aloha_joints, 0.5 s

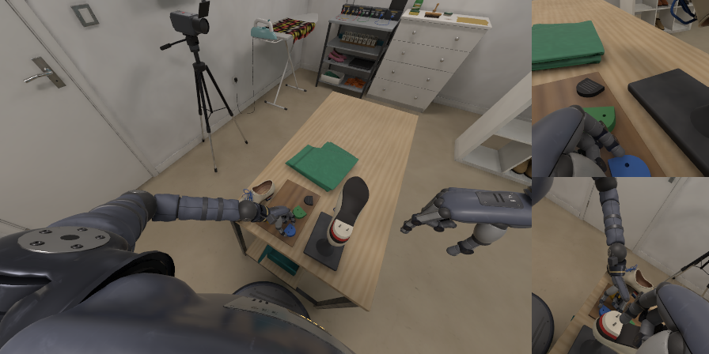R joints 112 84 -104 128 127 -70 -36, 330 -240 382, -17 4 -98, 20 98 1, 44, tips 15 6 125, 15 87 126, 6 44 74, -10 40 66, -22 39 60. L joints 34 40 -81 96 36 -18 58, 412 21 25, -22 -55 -81, -93 37 0, 28, tips 15 -14 124, 14 -71 126, 6 -43 69, -10 -40 61, -21 -40 55. Torso joints 724. Camera 121 24 727, 57 20 -79, 32 -95 0
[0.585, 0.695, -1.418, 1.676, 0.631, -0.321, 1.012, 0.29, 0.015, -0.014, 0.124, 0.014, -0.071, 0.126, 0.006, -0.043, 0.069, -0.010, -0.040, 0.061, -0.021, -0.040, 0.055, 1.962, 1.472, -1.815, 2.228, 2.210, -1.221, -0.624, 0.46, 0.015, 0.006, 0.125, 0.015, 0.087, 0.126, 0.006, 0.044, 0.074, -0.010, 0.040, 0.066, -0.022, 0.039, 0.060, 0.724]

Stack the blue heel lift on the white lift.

[0.816, 0.749, -1.579, 1.784, 0.876, -0.338, 0.890, 0.14, 0.016, -0.022, 0.124, 0.016, -0.064, 0.124, 0.006, -0.044, 0.065, -0.010, -0.041, 0.058, -0.021, -0.041, 0.052, 1.961, 1.471, -1.815, 2.227, 2.211, -1.221, -0.625, 0.45, 0.015, 0.006, 0.125, 0.015, 0.087, 0.126, 0.006, 0.044, 0.074, -0.010, 0.040, 0.066, -0.021, 0.039, 0.060, 0.724]
